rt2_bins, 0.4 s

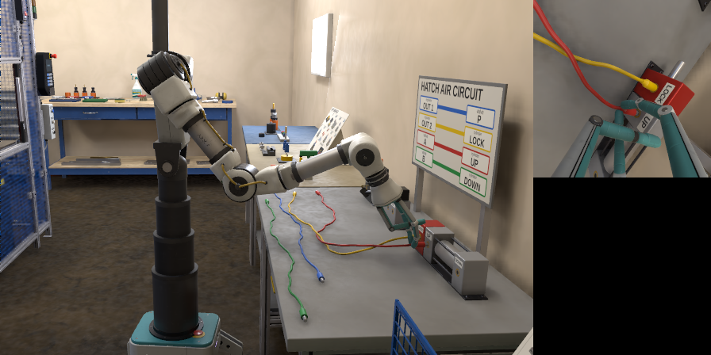R 741 -338 56, 51 6 -86, 85 11 51, 33, tips 0 53 154, 9 -2 200, -7 -2 199. Base. Camera 402 -1666 545, -5 97 -23, 100 5 1

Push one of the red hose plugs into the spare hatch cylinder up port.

0 145 130 131 130 117 128 189 128 128 128 128 128 128 128 128 128 128 128 128
